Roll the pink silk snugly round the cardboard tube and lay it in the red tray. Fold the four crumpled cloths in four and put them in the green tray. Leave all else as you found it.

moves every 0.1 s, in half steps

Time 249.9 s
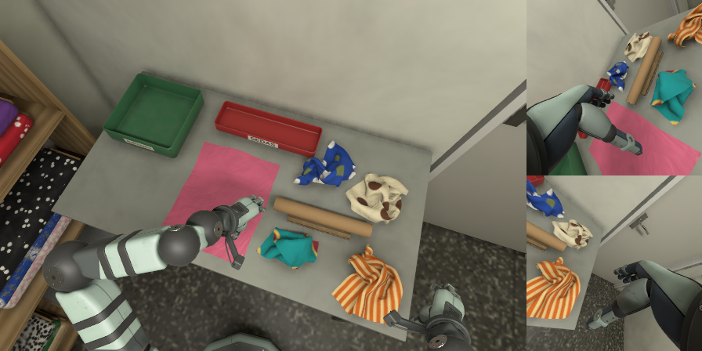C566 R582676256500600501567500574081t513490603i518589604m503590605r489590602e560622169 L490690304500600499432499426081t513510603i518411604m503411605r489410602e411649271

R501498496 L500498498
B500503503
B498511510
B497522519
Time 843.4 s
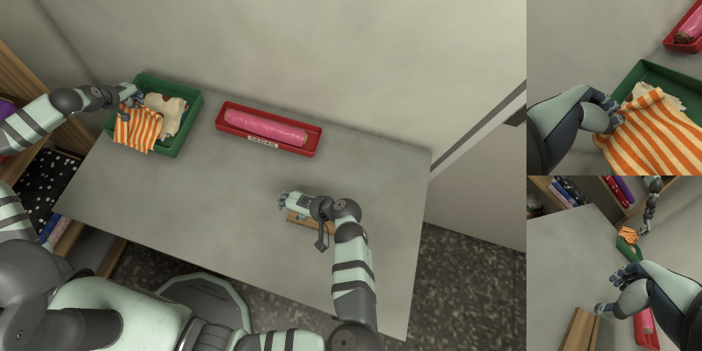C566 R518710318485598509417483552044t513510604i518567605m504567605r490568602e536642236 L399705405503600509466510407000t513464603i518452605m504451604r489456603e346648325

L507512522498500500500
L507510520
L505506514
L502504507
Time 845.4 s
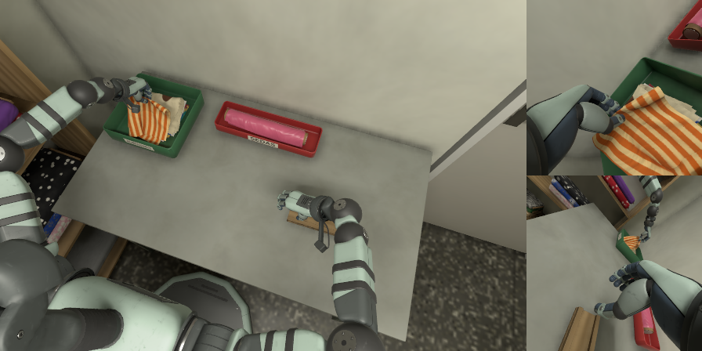C566 R518710318485598509417483552044t513510604i518567605m504567605r490568602e536642236 L403709414503600507466508406000t513464603i518452605m504451604r489456603e354651330

L507508520500498500500
L506508518498498500500
L506510516
L506512518
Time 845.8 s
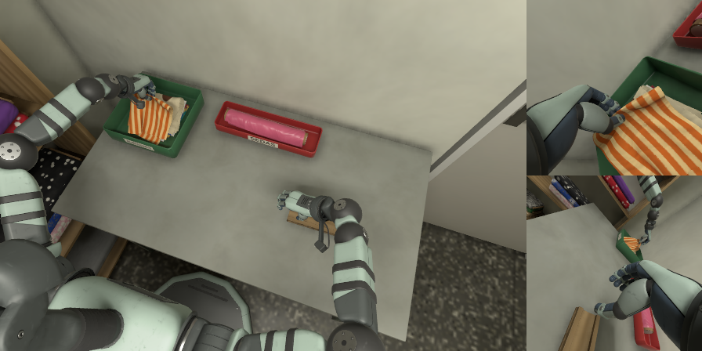C566 R518710318485598509417483552044t513510604i518567605m504567605r490568602e536642236 L404712418503600506466507406000t513464603i518452605m504451604r489456603e360653332

L506512518500500502500
L506512518498500501500
L506512518
L504512516
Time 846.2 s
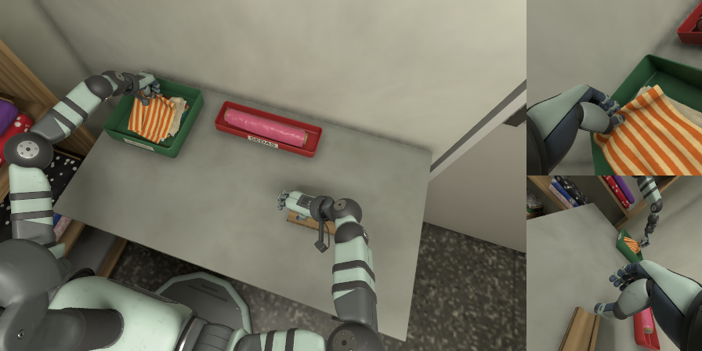C566 R518710318485598509417483552044t513510604i518567605m504567605r490568602e536642236 L406715423502600505466505406000t513464603i518452605m504451604r489456603e366656335

L505510514500500500500
L504508509
L501504504
L500500500500500500500
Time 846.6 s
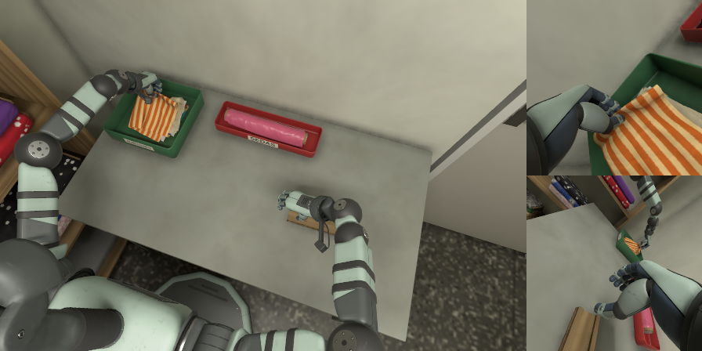C566 R518710318485598509417483552044t513510604i518567605m504567605r490568602e536641236 L407716425502600504466505406000t513464603i518452605m504451604r489456603e369659336

hold
L499498498
hold
L498500500
L498502500
L500504502498500501500
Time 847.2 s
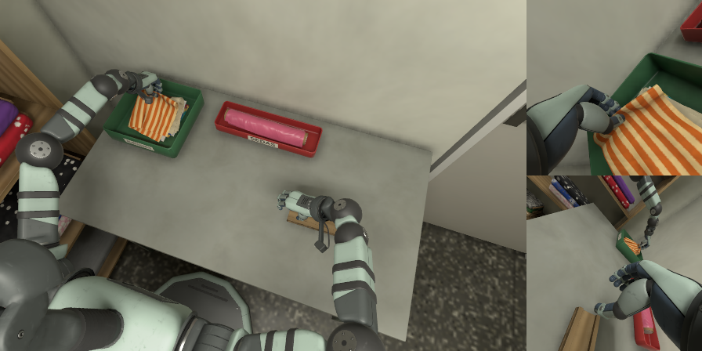C566 R518710318485598509417483552044t513510604i518567605m504567605r490568602e536642236 L407717425502600504466505406000t513464603i518452605m504451604r489456603e370659336

L501506502
L501508502
L501508504
L501506504500500500500
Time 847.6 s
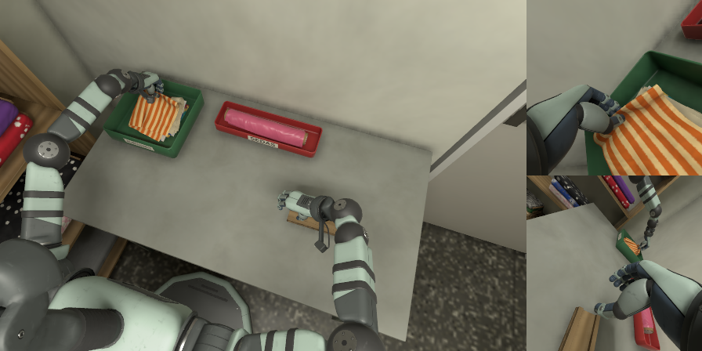C566 R518710318485598509417483552044t513510604i518567605m504567605r490568602e536642236 L407719427501600503466503406000t513464603i518452605m504451604r489456603e373661337

L501506502
L500508502498500501500
L500510502
L501508504
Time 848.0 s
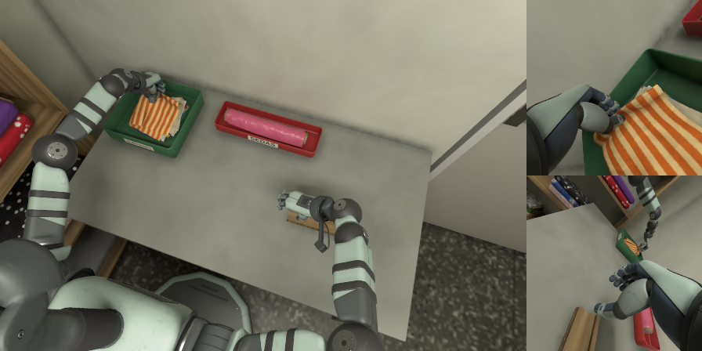C566 R518710318485598509417483552044t513510604i518567605m504567605r490568602e536641236 L408720428501600502466502406000t513464603i518452605m504451604r489456603e376663338

L499508504
L500510500
L500510500
L500510500
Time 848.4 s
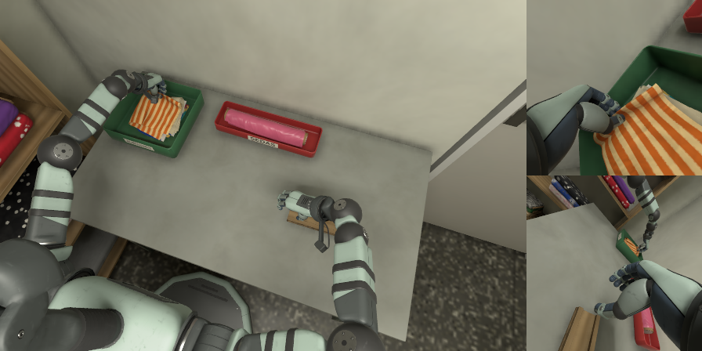C566 R518710318485598509417483552044t513510604i518567605m504567605r490568602e536641236 L408723429501600502466502406000t513464603i518452605m504451604r489456603e377665339

L500508502
L500506502
L500506500498500500500
L499504498
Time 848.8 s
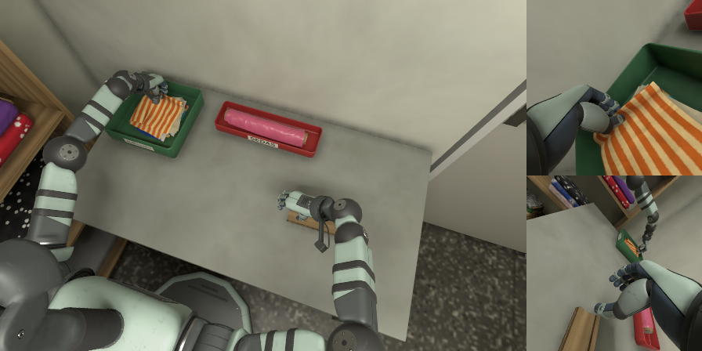C566 R518710318485598509417483552044t513510604i518567605m504567605r490568602e536641236 L408725430501600501466501406000t513464603i518452605m504451604r489456603e379668339

hold
hold
hold
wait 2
L497500495
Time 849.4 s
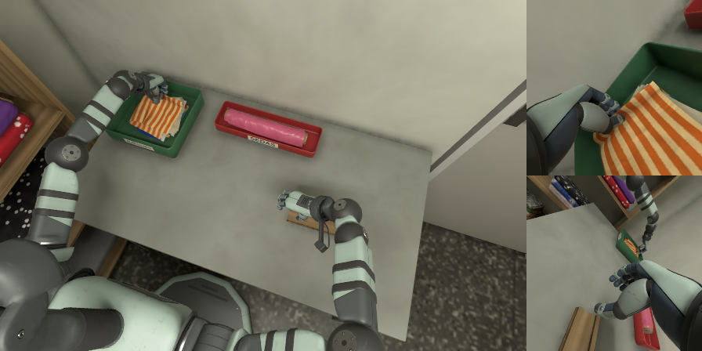C566 R518710318485598509417483552044t513510604i518567605m504567605r490568602e536641236 L409725430501600501466501406000t513464603i518452605m504451604r489456603e379668339

hold
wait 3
Lt501490496m500503499
L499500498t501493497i499506498
Lt501494498m500502500
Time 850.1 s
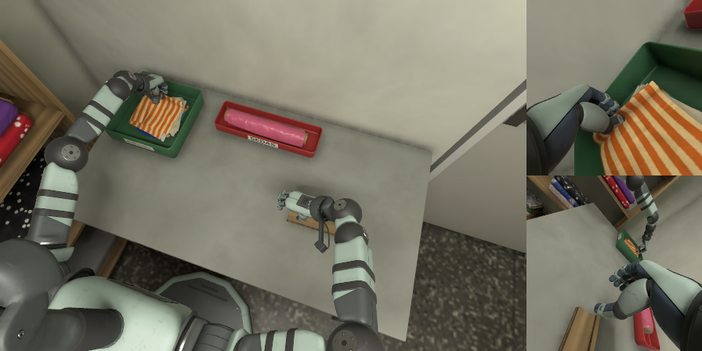C566 R518710318485598509417483552044t513510604i518567605m504567605r490568602e536641236 L408725430501600501466501406000t513465603i518452605m504451604r489456603e379668339

Lt500497499i500504499m499501500r500499499
L499498498502500500500t500503501i501500500m499499501r500495500
L499500498t500508501i500497500m500497500r501493500
Lt500507501m500498500
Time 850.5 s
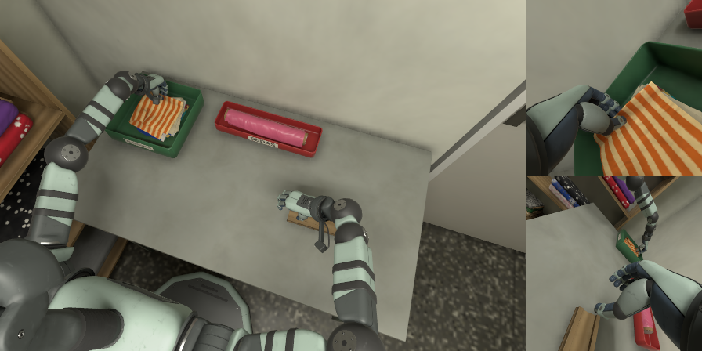C566 R518710318485598509417483552044t513510604i518567605m504567605r490568602e536641236 L408725430500600502466502406007t513470604i518450605m503450605r490450602e379668339

L499500498t500507501i500495500m500496500r500495500
Lt500503501i500497501m500498501
Lt500504500i500496500m500496500r500496500
L499500498t500502500i500499500m500498500r500498500
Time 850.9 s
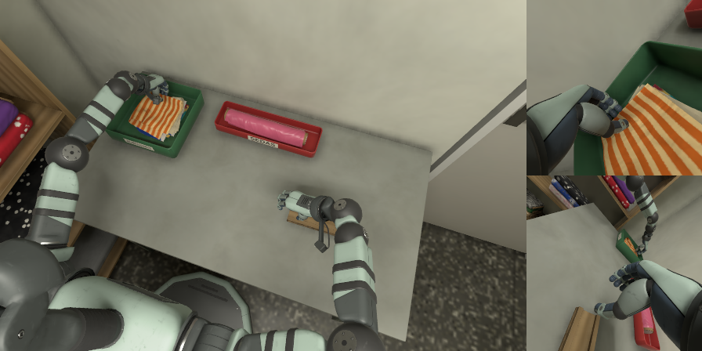C566 R518710318485598509417483552044t513510604i518567605m504567605r490568602e536641236 L409726430500600502466502406015t513474605i517446605m503447605r489446602e379668339

Lt500504500i500497500m500497500r500497500
hold
Lt500502500
hold
hold
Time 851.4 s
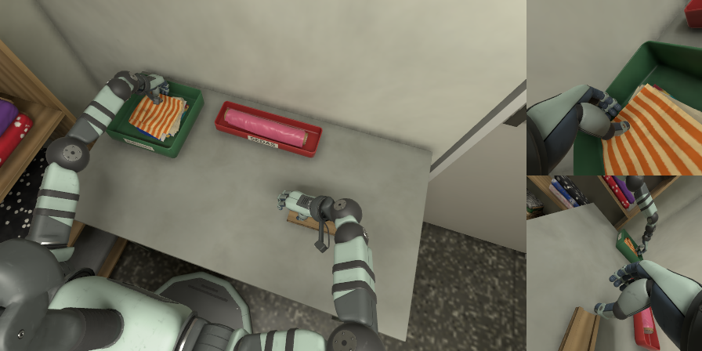C566 R518710318485598509417483552044t513510604i518567605m504567605r490568602e536641236 L409726431500600502466502406022t513478604i517444605m503444605r489443602e380669339

L498490500502500500500m500499500r500499500
L498478501502500499500t500501500i500499500
L500468500505500497500m500499500
L499460498505500497500t500502500i500498500m500499500r500499500
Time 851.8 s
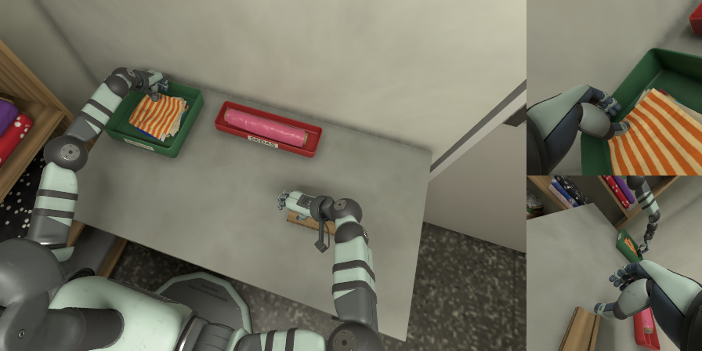C566 R518710318485598509417483552044t513510604i518567605m504567605r490568602e536641236 L409721431501600504466504406023t513479604i517443605m503443605r489442602e379667339

L494458490504500499500i500499500
L494460484i500499500m500499500r500499500
L491464477502500499500
L491468471t500501500i500499500m500499500r500499500e461474490
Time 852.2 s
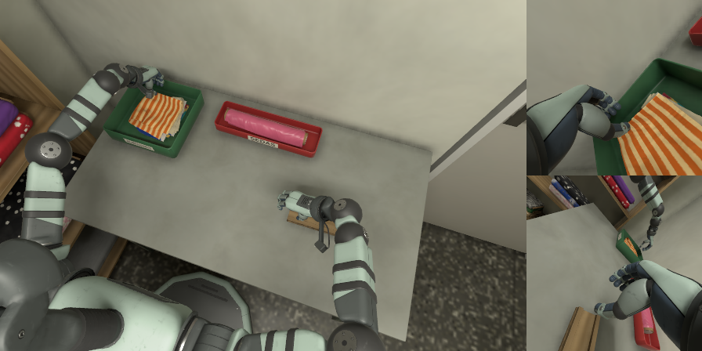C566 R518710318485598509417482552044t513510604i518567605m504567605r490568602e536641236 L408712428502600507466507406026t513480604i518442605m503442605r489441603e374660337

L489474464
L490478460m500499500
L490480458502500500500
L490482458t500501500i500499500m500499500r500499500
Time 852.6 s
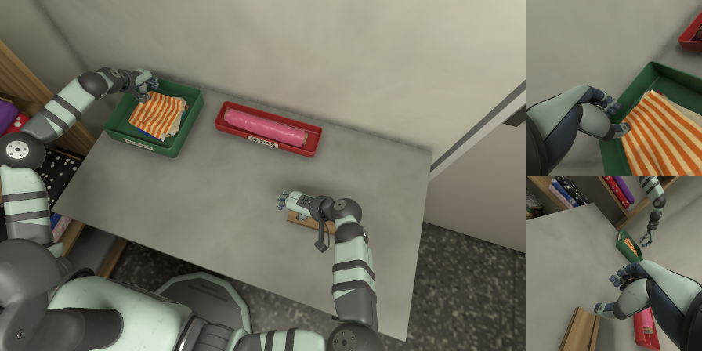C566 R518710318485598509417483552044t513510604i518567605m504567605r490568602e536641236 L406708420502600508466508406027t512480604i518441605m503441606r489441603e363653333

L488482458
L488482458500500498500
L488484458
L490484460t500501500m500499500r500499500
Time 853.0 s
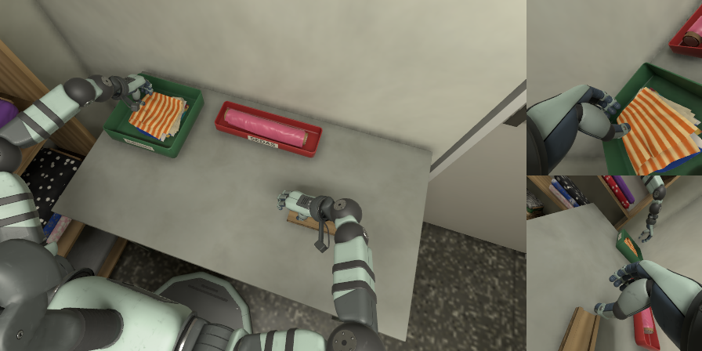C566 R518710318485598509417483552044t513510604i518567605m504567605r490568602e536641236 L404704412503600508466509406028t512481604i518440605m503440606r489440603e354649329

L491484463
L491486465
L492488473
L494492482
